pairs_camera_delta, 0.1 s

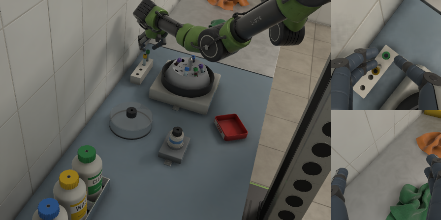R 222 -586 1806, -43 -13 89, 90 -16 41, 126, tips 0 -75 146, 12 74 147, -12 74 147. L -66 -260 1608, -29 39 87, 95 0 32, 26, tips 0 22 145, 12 -21 146, -12 -21 147. Base. Camera 973, 11 -75 -65

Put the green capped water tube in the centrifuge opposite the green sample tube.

R: position x=+0 y=+0 z=+0 rotation rx=+0.1 ry=+0.0 rz=+0.0 | L: position x=-4 y=+14 z=+20 thumb thumb_x=+0 thumb_y=+0 thumb_z=+0 index index_x=+0 index_y=+0 index_z=+0 middle middle_x=+0 middle_y=+1 middle_z=+0
